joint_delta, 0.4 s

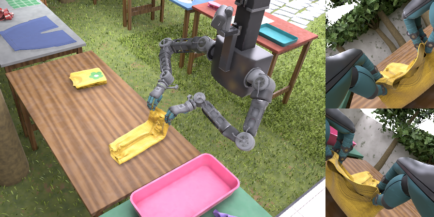R joints 35 65 -60 131 7 -37 61, 499 -135 119, 44 24 -86, 76 41 51, 0, tips 15 36 125, 21 49 125, 3 53 127, -12 47 122. L joints 37 28 -71 125 -17 -83 69, 478 -5 114, 49 -7 -87, -86 13 -50, 0, tips 16 -38 125, 22 -52 126, 9 -53 126, -12 -47 122. Torso joints 293. Base. Camera 1311 1098 1335, -45 -63 -63, -84 54 6

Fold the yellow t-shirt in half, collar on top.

R672431458423773397334500t507546473i496473485m502484491r500500500 L565472591450697470415500t505455473i497526486m496515492r500500500 T501 B500500500
